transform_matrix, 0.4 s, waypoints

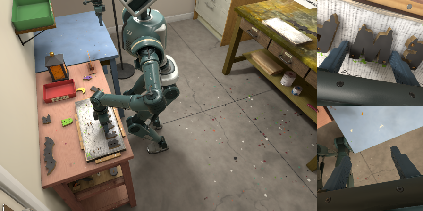R 285 -389 228, 0 0 -100, -1 -100 0, 70. L 321 396 36, 1 1 -100, -18 98 1, 74. Base. Camera 190 1178 1027, -14 -65 -74, -98 20 1
right matrix: 1.000 -0.006 -0.003 0.285 -0.006 -1.000 0.002 -0.389 -0.003 -0.002 -1.000 0.228; gripper: 0.070
left matrix: -0.983 -0.184 0.007 0.321 -0.184 0.983 0.011 0.396 -0.009 0.009 -1.000 0.036; gripper: 0.074
base: 0.000 0.000 0.000

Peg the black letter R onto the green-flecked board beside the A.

right matrix: 1.000 -0.005 -0.003 0.285 -0.005 -1.000 0.002 -0.389 -0.003 -0.002 -1.000 0.228
left matrix: -0.983 -0.184 0.006 0.336 -0.184 0.983 0.015 0.387 -0.009 0.014 -1.000 0.064; gripper: 0.079
